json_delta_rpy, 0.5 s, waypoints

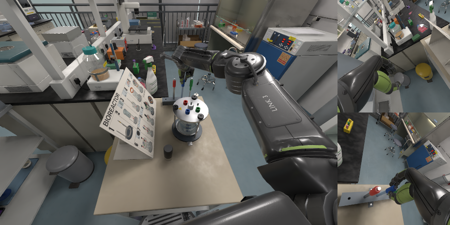R 716 -275 176, 2 -2 -100, 75 -66 3, 14, tips 16 33 123, 23 61 125, 6 63 125, -10 40 65, -21 39 59. L 424 387 425, 0 1 -100, -100 0 0, 32, tips 15 -23 124, 21 -71 125, 4 -70 125, -12 -71 121, -27 -72 109. Base. Head -15 46. Camera 102 -19 582, 67 -18 -72, -26 -97 0

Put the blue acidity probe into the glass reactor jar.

{"right": {"position": {"x": 0.0, "y": 0.0, "z": -0.1}, "grip": 0.00, "thumb": {"thumb_x": 4.9, "thumb_y": 38.1, "thumb_z": -20.0}, "index": {"index_x": -2.8, "index_y": -19.7, "index_z": -8.9}, "middle": {"middle_x": -1.5, "middle_y": -18.9, "middle_z": -9.5}, "ring": {"ring_x": 0.0, "ring_y": 0.3, "ring_z": -4.0}, "little": {"little_x": 0.9, "little_y": 1.0, "little_z": -3.3}}, "left": {"position": {"x": -0.1, "y": 0.0, "z": 0.0}, "thumb": {"thumb_x": 0.6, "thumb_y": -0.4, "thumb_z": -0.1}, "little": {"little_x": -0.1, "little_y": -0.1, "little_z": 0.0}}, "base": {"forward": 0.0, "left": 0.1, "turn_left": 0.0}, "head": {"pan": 0.2, "tilt": 0.0}}
